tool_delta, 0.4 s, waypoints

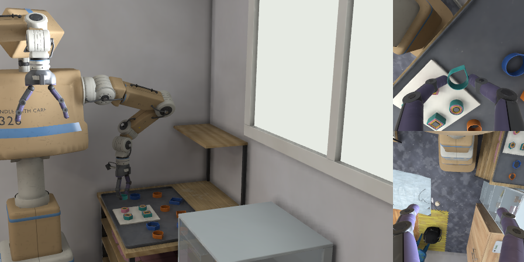R -487 268 1426, 0 100 0, 90 0 43, 126, tips 0 -74 146, 0 74 147. L -317 719 1927, 0 100 -1, 34 0 94, 31, tips 0 23 146, 0 -24 146. Base. Camera 781, 0 21 98, 100 -1 0

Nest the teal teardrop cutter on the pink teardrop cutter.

R500500500500500500500 L488480498500501568485t500492497i500513496 B500500500
